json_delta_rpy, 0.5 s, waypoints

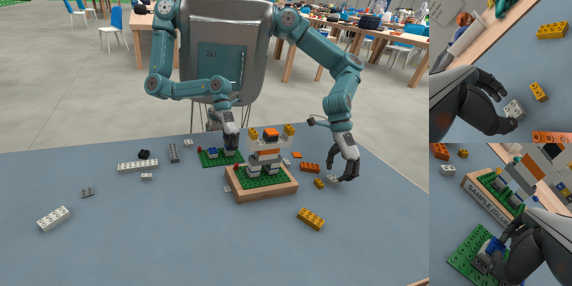R 428 70 43, 1 -1 -100, 91 41 1, 8, tips 17 31 107, 18 62 108, 6 45 64. L 505 431 46, 0 0 -100, -89 -46 0, 41, tips 15 -19 124, 24 -74 125, 7 -74 125. Base. Camera 1096 63 524, -82 -6 -57, -11 99 6

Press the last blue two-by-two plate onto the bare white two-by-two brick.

{"right": {"position": {"x": -0.3, "y": -0.4, "z": -11.1}, "grip": 0.00, "thumb": {"thumb_x": 0.5, "thumb_y": 2.8, "thumb_z": -1.9}, "index": {"index_x": 0.8, "index_y": -4.3, "index_z": -2.1}, "middle": {"middle_x": 0.0, "middle_y": 0.0, "middle_z": 0.1}}, "left": {"position": {"x": 0.0, "y": 0.1, "z": 0.0}, "rotation": {"roll": -0.4, "pitch": 0.0, "yaw": -0.2}, "thumb": {"thumb_x": 0.0, "thumb_y": -0.1, "thumb_z": 0.0}, "index": {"index_x": 0.0, "index_y": -0.1, "index_z": 0.0}, "middle": {"middle_x": 0.0, "middle_y": -0.1, "middle_z": 0.0}}, "base": {"forward": -0.3, "left": -0.2, "turn_left": 0.0}}
